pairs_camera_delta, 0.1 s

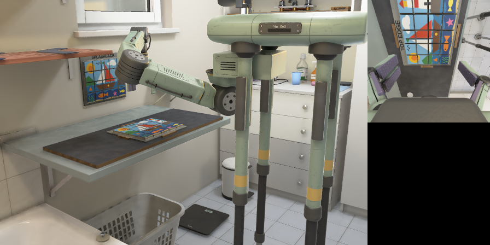R -182 -132 1599, 2 96 27, 78 15 -60, 120. Base. Camera 490, -2 -96 -26

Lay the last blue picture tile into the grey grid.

position x=-3 y=-3 z=-3 rotation rx=-0.3 ry=-0.1 rz=+0.0 | base forward=+0 left=+0 turn_left=+0.0
